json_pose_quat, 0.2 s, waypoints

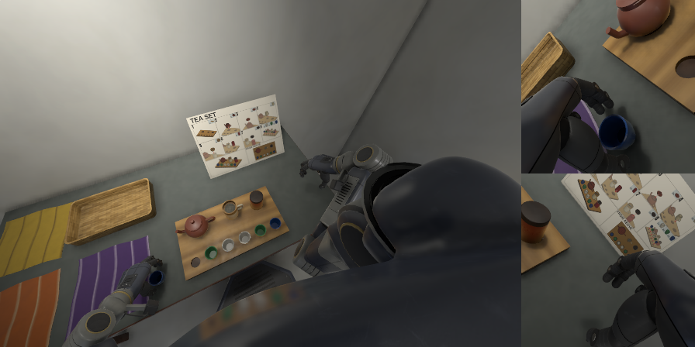R 325 -352 184, 0 0 -100, 94 34 0, 64, tips 15 7 125, 24 86 126, 6 86 125, -10 40 66, -21 39 60. L 280 284 44, 1 0 -100, -96 26 0, 64, tips 15 -7 125, 24 -86 126, 6 -86 126, -9 -40 65, -21 -39 59. Base. Head -25 56. Camera 95 -30 740, 50 -23 -83, -42 -91 0
{"right": {"position": [0.325, -0.352, 0.184], "rotation": [0.002, 0.575, 0.818, 0.000], "gripper": 0.064, "thumb": [0.015, 0.007, 0.125], "index": [0.024, 0.086, 0.126], "middle": [0.006, 0.086, 0.125], "ring": [-0.010, 0.040, 0.066], "little": [-0.021, 0.039, 0.060]}, "left": {"position": [0.280, 0.284, 0.044], "rotation": [0.004, -0.607, 0.795, 0.000], "gripper": 0.064, "thumb": [0.015, -0.007, 0.125], "index": [0.024, -0.086, 0.126], "middle": [0.006, -0.086, 0.126], "ring": [-0.009, -0.040, 0.065], "little": [-0.021, -0.039, 0.059]}, "base": [0.000, 0.000, 0.000], "head": [-0.435, 0.981]}

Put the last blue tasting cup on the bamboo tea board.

{"right": {"thumb": [0.015, 0.008, 0.125], "index": [0.024, 0.086, 0.125], "middle": [0.006, 0.087, 0.125], "little": [-0.021, 0.039, 0.059]}, "left": {"position": [0.280, 0.284, 0.037], "middle": [0.006, -0.087, 0.126], "ring": [-0.009, -0.040, 0.066]}}
